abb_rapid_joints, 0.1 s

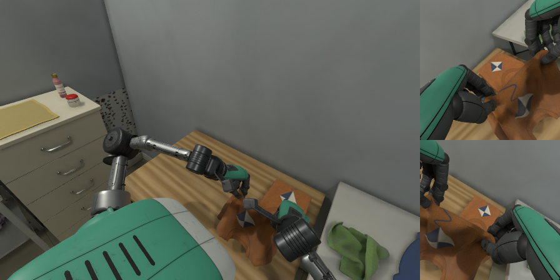R joints 136 54 -81 126 87 -78 69, 465 -69 269, 8 20 -98, 98 18 12, 0, tips 19 44 122, 19 60 126, 4 55 125, -13 50 122, -28 52 109. L joints 140 54 -86 126 91 -77 69, 458 62 268, 5 -19 -98, -98 19 -9, 0, tips 15 -46 122, 20 -58 127, 3 -56 126, -13 -48 121, -28 -50 109. Torso joints 127. Base. Camera 111 -152 812, 54 56 -63, 74 -68 3
T_ROB_R: MoveAbsJ [135.8,53.9,-81.2,126.2,87.3,-78.3,69.4], vmax, fine, tool0;
T_ROB_R: g_MoveTo 0.0;
T_ROB_R: Set_thumb [18.9,44.0,122.1];
T_ROB_R: Set_index [18.6,60.4,126.1];
T_ROB_R: Set_middle [4.0,54.6,125.1];
T_ROB_R: Set_ring [-12.7,50.1,121.8];
T_ROB_R: Set_little [-27.6,52.0,109.3];
T_ROB_L: MoveAbsJ [140.4,53.8,-85.5,126.1,90.8,-76.5,69.4], vmax, fine, tool0;
T_ROB_L: g_MoveTo 0.0;
T_ROB_L: Set_thumb [14.5,-45.7,122.0];
T_ROB_L: Set_index [20.1,-57.7,126.6];
T_ROB_L: Set_middle [3.3,-55.5,126.0];
T_ROB_L: Set_ring [-12.7,-48.3,121.3];
T_ROB_L: Set_little [-28.0,-49.6,109.1];
Set_torso [126.9];
Set_base [0.0,0.0,0.0];

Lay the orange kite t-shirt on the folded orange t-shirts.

T_ROB_R: MoveAbsJ [135.9,53.5,-81.2,126.2,87.2,-78.4,69.8], vmax, fine, tool0;
T_ROB_R: Set_thumb [19.7,72.4,106.2];
T_ROB_R: Set_index [20.0,37.4,116.6];
T_ROB_R: Set_middle [4.8,45.5,120.5];
T_ROB_R: Set_little [-27.5,52.0,109.3];
T_ROB_L: MoveAbsJ [140.4,54.3,-85.4,126.4,90.9,-76.5,69.2], vmax, fine, tool0;
T_ROB_L: Set_thumb [20.0,-73.7,106.1];
T_ROB_L: Set_index [19.6,-33.9,116.1];
T_ROB_L: Set_middle [4.6,-44.4,120.5];
T_ROB_L: Set_ring [-12.7,-48.1,121.3];
Set_base [11.1,-21.6,1.5];
